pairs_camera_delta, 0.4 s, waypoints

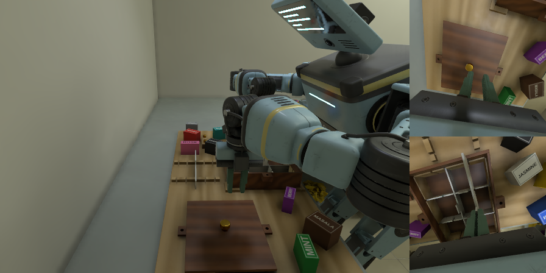R 199 16 958, -4 92 39, -4 -39 92, 3. L 82 132 641, -2 92 39, 100 0 4, 21. Base. Camera 511, 2 -92 -39

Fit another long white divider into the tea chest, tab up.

R: position x=+1 y=+10 z=+3 rotation rx=+3.6 ry=+0.4 rz=-0.7 grip=+1 | L: position x=+0 y=+0 z=+0
